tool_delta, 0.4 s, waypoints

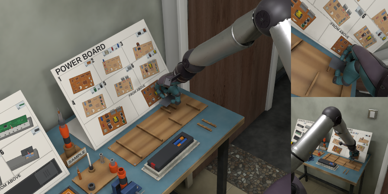R 1 862 1100, 0 100 1, -72 0 70, 19, tips 17 22 107, 18 68 108, 6 43 71, -10 40 63, -22 39 57. Camera 903, -6 60 80, 100 9 0

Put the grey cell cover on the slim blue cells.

R590383484501505502499t500501499i500498499m500500500r500501500l500500500
